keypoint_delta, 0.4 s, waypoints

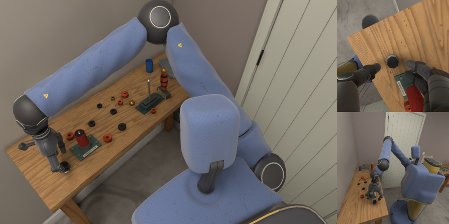R -418 807 452, -1 100 1, -36 -1 93, 59, tips 0 -42 176, 15 40 178, -15 40 178. Base. Camera 881, 1 75 66, 100 -2 0

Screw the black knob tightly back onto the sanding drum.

R499536502493500507511500493t500504500i500495500m500495500 B501500500
